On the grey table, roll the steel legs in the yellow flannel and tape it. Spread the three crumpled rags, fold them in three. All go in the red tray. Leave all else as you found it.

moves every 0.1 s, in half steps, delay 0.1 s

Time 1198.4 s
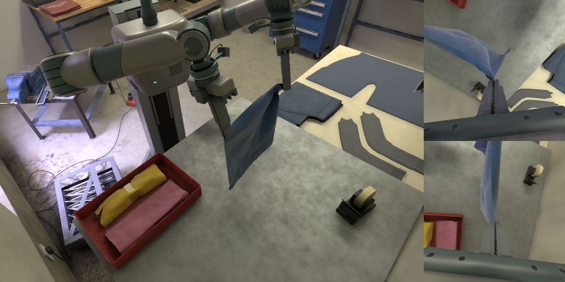C547 R501639382526595484567470433002e401594398 L551639432516595474513524596003e571599525

R451508548507500508500 L453508549509510505500
R451510548508500509500 L453510549509510505500
R453512549508500509500 L453512549508510506500
R451514548508500509500 L453514549509510508500
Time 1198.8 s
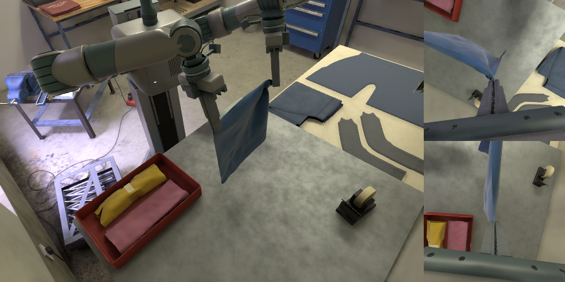C547 R493641390522597487569476432002e395593397 L543641439512597477518520596003e572598528

R451514548508500509500 L453514549509510508500
R452514551507500511500 L452514551511510506500
R453514549507500511500 L452514551509510505500
R453514549505500509500e482496501 L452514551509510505500e502500510
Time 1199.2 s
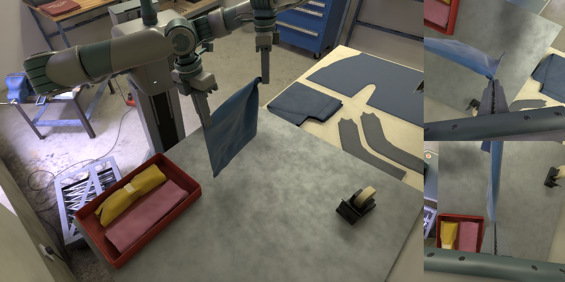C547 R486644398517598491570482430002e391593397 L536644448508598482523516596003e573599530

R451514548507500508500e479498501 L453516549509508508500e502500510
R452514546507500508500 L452516546509508508500
R454516545507500508500 L454516545508506506500
R455516543507500508500 L455516543507504503500
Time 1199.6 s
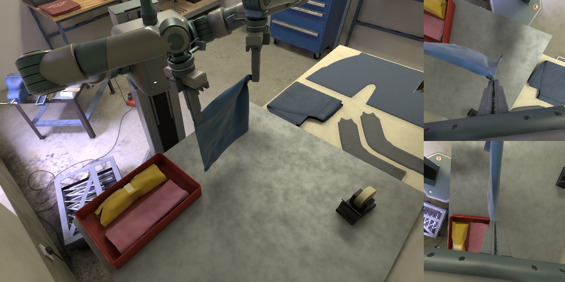C547 R478646405512599495570487430002e387592397 L528647456503599486527512596003e574599532

R457518540505500507500 L460516540507504503500
R460516537505500507500 L462516538507504503500
R465516534504500508500 L465516534506504505500
R471518530504500508500 L469516529506504505500
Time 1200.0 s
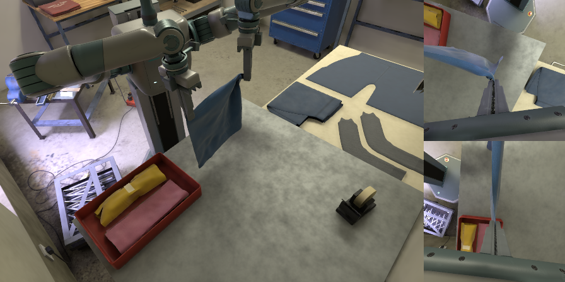C547 R471649412509600497571492430002e383593396 L522650462501599490529509595003e574599533

R476518524505500507500 L476518524506502505500
R481520518503500505500 L482518519507502503500
R487518510503500505500 L487520513
R493520505503500505500e505506497 L492520507506502502500
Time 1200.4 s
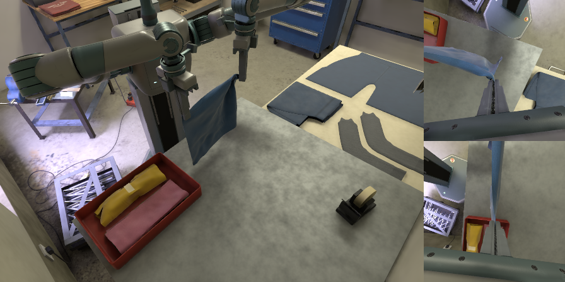C547 R468653416505600500571496430002e382594396 L518653466499600494530506595003e574600532

R500520500 L500520500
R507520495503500503500 L507520495503500503500e503512493
R510522490 L513520490504498501500e502510491
R514522486500500503500 L517522485
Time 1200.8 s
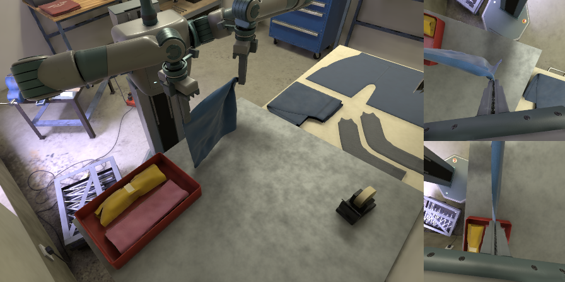C547 R469657415503600502571499429002e384596395 L519657465498600496529504595003e575602531

R518524481 L521524481504498498500
R522524476497500503500 L523524478503498497500
R526526474497500503500 L526526474503496497500
R528528471497500503500 L527528473503496497500
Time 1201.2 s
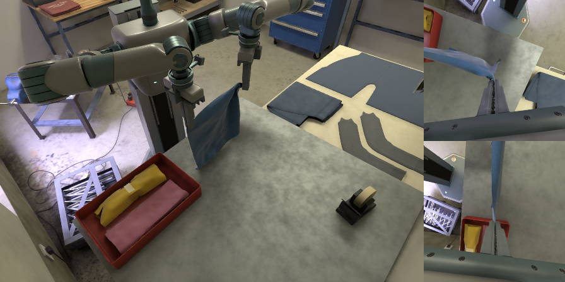C547 R472661412501600501571500429002e387597394 L522661462498600498528502596003e575604529

R531532471496500502500 L530532473503496497500
R532536469 L531536471501496498500
R533540468 L533540468501494498500
R533542465 L535542466501494498500
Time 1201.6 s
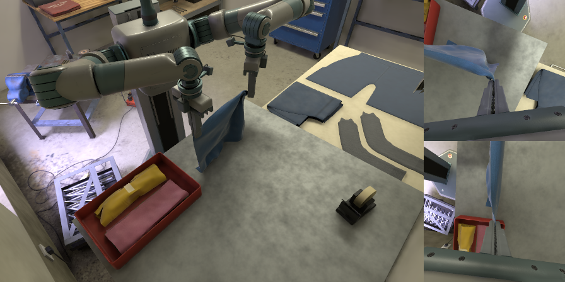C547 R477666407500600500571500429002e392601393 L527666457499600500526500597003e576607526

R533546465 L536544465500492497500e504524483
R534546464 L536546465498492499500e504524485
R536548465500500500500 L536548465498492499500
R538550466 L536550465498492499500
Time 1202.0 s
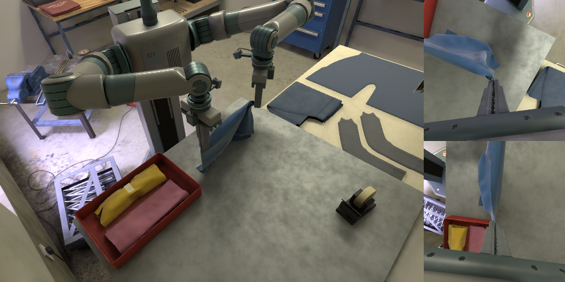C547 R484675400500600500571500429002e399607392 L534675450500600500521500598003e577613523

R536552465 L536552465500492500500
R537552463e540532498 L537552463500492500500
R537552463 L536552465500492500500
R537550463 L536550465498490499500
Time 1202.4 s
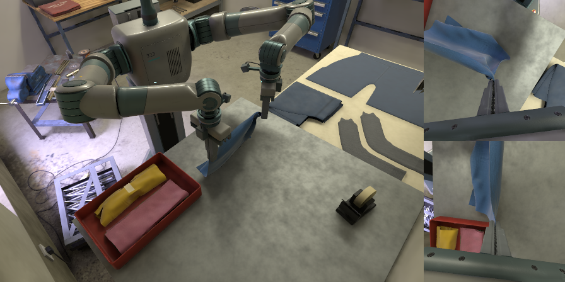C547 R489683394499600500571501429002e403611391 L539683444499600500517500599003e577617521

R536550465 L536550465498490499500
R534550464 L536550465498490499500
R533550465 L536550465498490499500
R535550466 L536550465498490499500
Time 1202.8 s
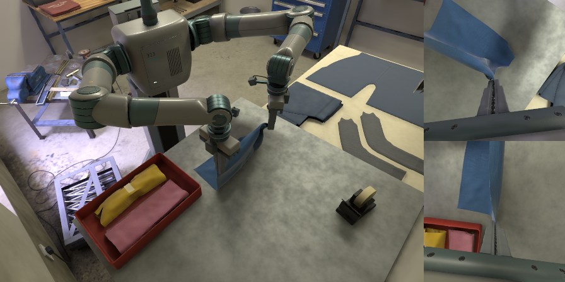C547 R496692388500600500571501429002e410617391 L546692438500600500511500599003e577622518

R533550468 L535550466498488499500
R533550468 L533550468498488499500
R532550467 L531550468500488500500
R531548468 L531548468500488500500e489524468
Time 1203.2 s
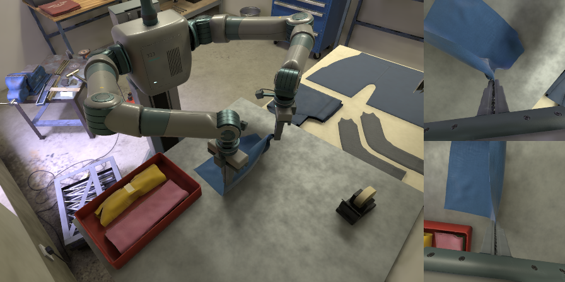C547 R502701381500600500571501429002e418625392 L552702431500600500504500600003e576629513

R529548470 L529548470500488500500
R528548471 L529546470498488499500
R527546473 L528544474498488499500
R527544473 L527542473498488499500
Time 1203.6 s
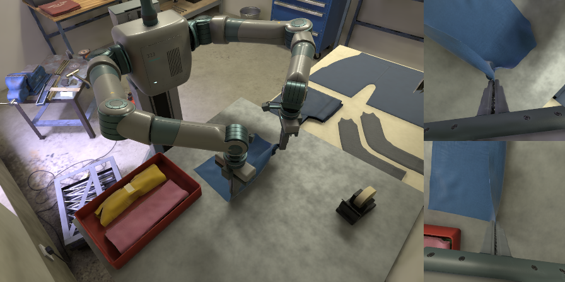C547 R507709377500600500571501429002e423630393 L557709427499600500498500600003e575631510

R526542474 L526540474498488499500
R524540476 L524540476498486499500
R523538478 L524538476500486497500
R523534478 L523534478501486498500
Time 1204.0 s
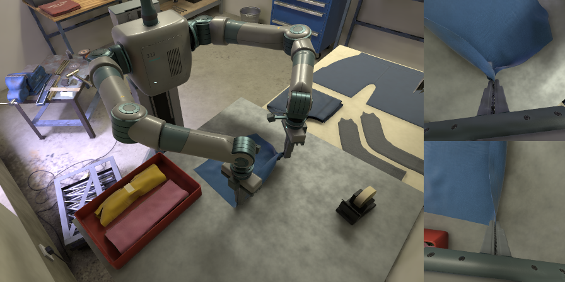C547 R511716372500600500571500429002e429636395 L562716422500600499491501600003e574636507

R519528482 L518528481500488500500
R513520484 L514520486500490500500
hold
R500502497 L503504497
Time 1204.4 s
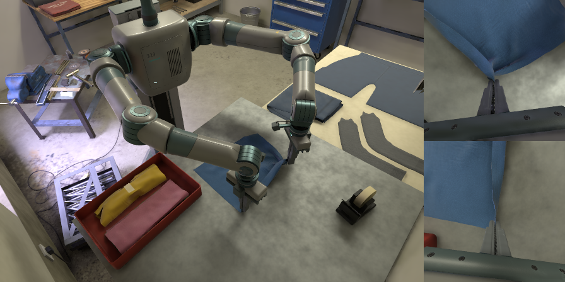C547 R515721369500600500571500429002e435640398 L565721419500600500484500599003e572639503

L497500500498498499500
L497498500
hold
hold
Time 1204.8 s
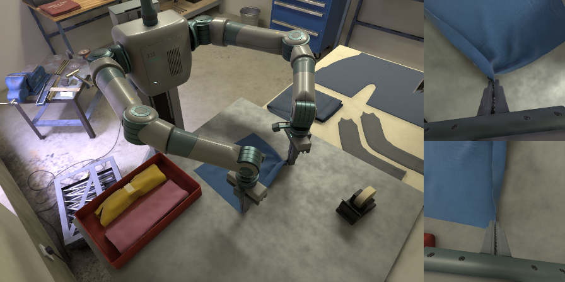C547 R515721368500600500571500429002e436641398 L565721418500600499483501599003e572640503

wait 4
R497498500498502499500 L503496497498498499500
R498498499498504499500 L508496491497496495500
R499498494497508497500 L514494483493494492500
R502498494498510496500 L518492478490492490500
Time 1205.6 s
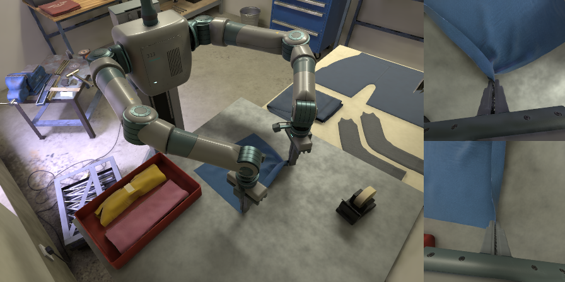C547 R515721368500600499570499428002e435641398 L566721417501600498482502598003e572640503

R502498494497512495500 L520492475489492488500
R501498496498510496500 L519492477487492487500
R500498497497508497500 L518494478487492487500
R500498497498506499500 L515496481486492489500
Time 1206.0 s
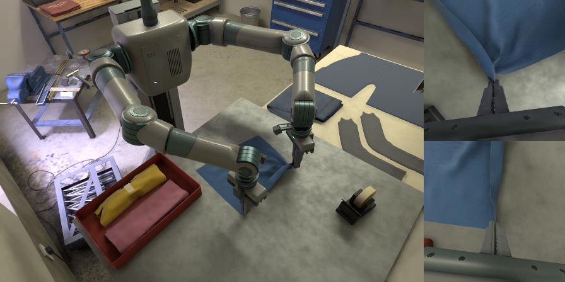C547 R516721367502600498565497424002e435641398 L570720413508599492478509597003e572639503

R500498497498506499500 L512498482486492489500
R500498497498506499500 L511498486488492490500
R498498499500506497500 L509498489489494491500
L506498492492494494500
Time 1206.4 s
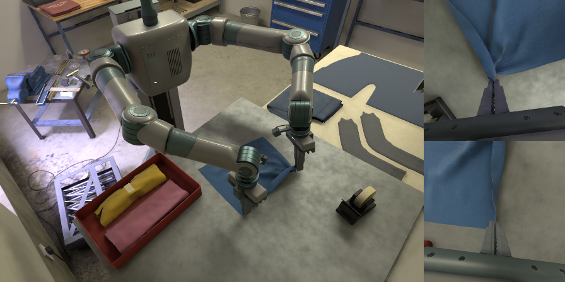C547 R516721366503600497563496422002e435641398 L572720410514598486474518595003e572639503

hold
L498498499497498497500
hold
L499498502
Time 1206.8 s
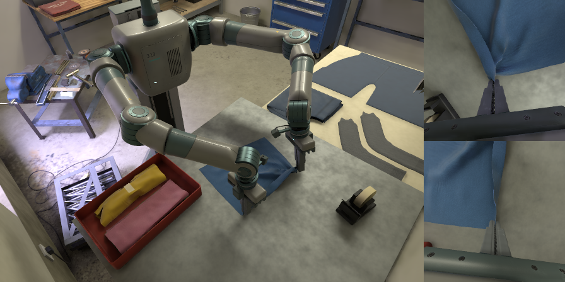C547 R516721366504600497562495421002e434641398 L573721409517597483473521594003e573639504

L499496502
hold
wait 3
L497498500500494500500
L497498500499486502500
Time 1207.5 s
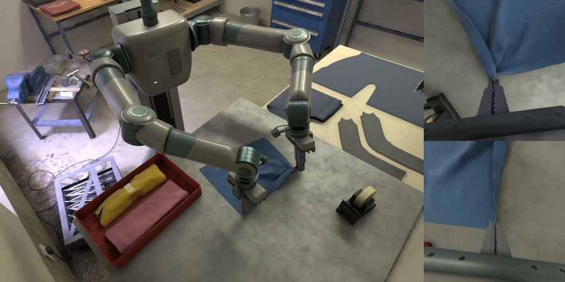C547 R516721366504600497562495421002e434641398 L573720409517597483473521594003e573639504

L497496500499476504500
L499496502497468507500
L499496502497464507500
L500496500495462506500
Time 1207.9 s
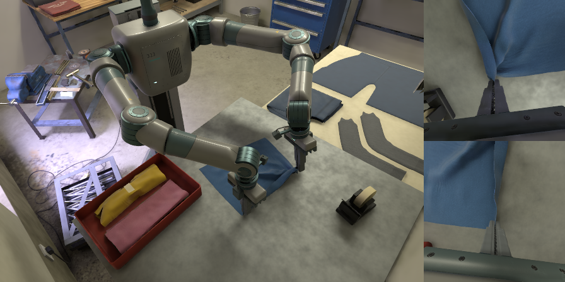C547 R516721366504600497562495421002e434641398 L573720409516597484460521589003e572639503

L498496499495460506500
L497496500497460507500
L497496500495460509500
L497496500497462507500e491498485
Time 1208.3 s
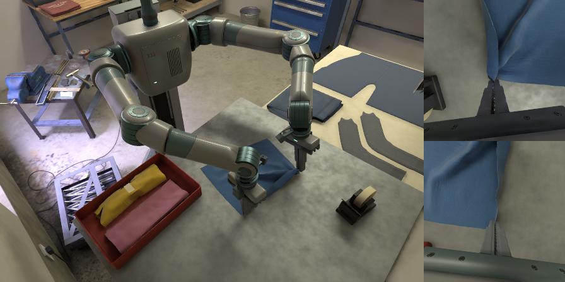C547 R516721366504600497562495421002e434641398 L573720409516598486440521577003e572639503

L497496500497462507500
L497496500497462507500
L497494500497460507500
L497496500495460506500
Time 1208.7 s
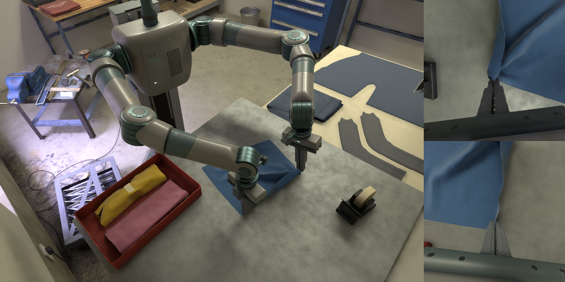C547 R516721366504600497562495421002e434641398 L573720409514598487423519561003e571638502

L498496499495460506500
L498496499495462506500
L498496499497468507500
L497496500498474506500
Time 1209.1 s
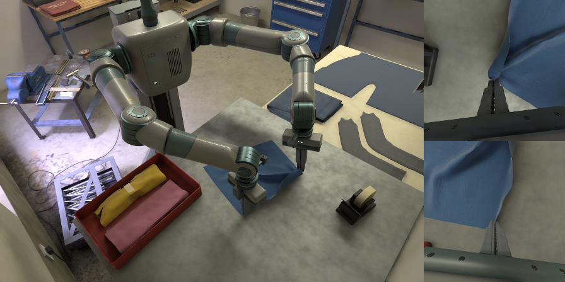C547 R516721366504600497562495421002e434641398 L573720409513598488411517542003e571639501

hold
L496496502499492502500
hold
L499498502
